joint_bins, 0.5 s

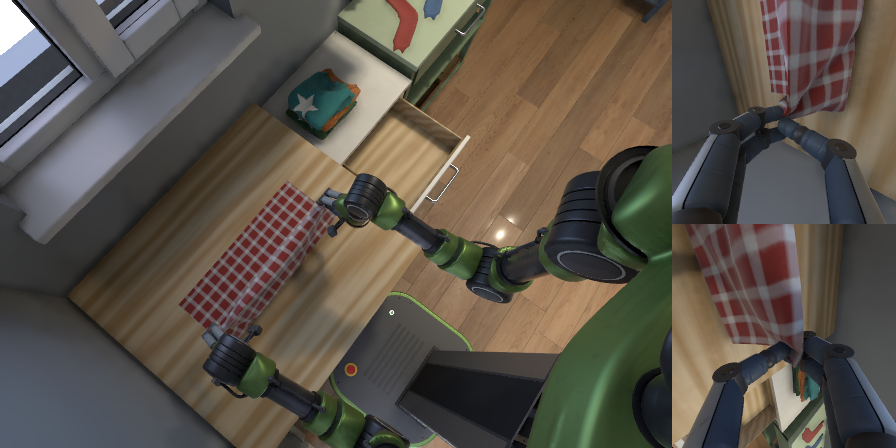R joints -11 -6 119 0 -110 11, 501 -154 894, 68 1 -74, 74 -1 68, 0, tips 0 -2 141, 12 6 145, -12 5 144. L joints 6 -6 119 -7 -111 -16, 502 270 895, 66 1 -75, -74 17 -65, 0, tips 0 2 140, 12 -9 145, -12 -2 143. Torso joints 646. Base. Camera 285 133 1918, 15 -24 -96, -79 -61 3

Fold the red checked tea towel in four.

132 151 101 129 125 124 0 128 128 128 128 128 128 128 128 128 125 147 104 127 132 131 0 128 128 128 128 128 128 128 128 128 128 128 128 128
